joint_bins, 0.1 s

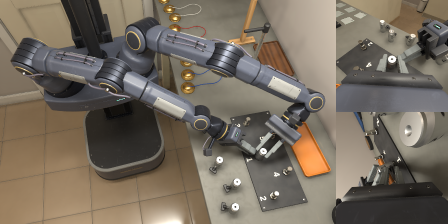R joints -54 97 -5 32 142 -8 132, 529 469 42, 52 70 -49, -42 -29 -86, 16. L joints 34 63 -47 39 77 102 56, 552 502 73, 39 -73 -56, -88 -47 0, 27. Torso joints 528. Camera 813 110 976, -48 11 -87, 25 97 -2

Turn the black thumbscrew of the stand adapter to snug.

125 124 120 136 129 132 136 47 128 128 128 128 128 128 128 0 128
